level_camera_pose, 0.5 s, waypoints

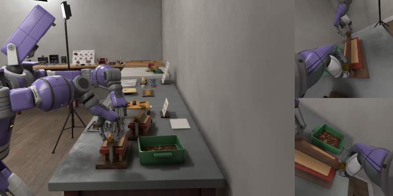R -149 370 1069, 0 100 0, 99 0 -11, 31, tips 15 24 124, 24 69 125, 6 70 125, -10 41 58. L -142 369 1275, 0 100 1, -39 -1 92, 30, tips 15 -25 124, 24 -70 125, 7 -69 126, -10 -42 56. Base. Camera 490, -1 20 98, 100 3 0
R463592517500600500599500489031t500500500i500500500m500500500r500500500 L465592569500600501461499592030t500500500i500500500m500500500r500500500 B500500500

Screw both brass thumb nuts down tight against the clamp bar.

R463592517499600500567500574027t500504500i500497500m501496500r500498507 L465593568499600500403499523024t500496500i500505500m500505500r500501511
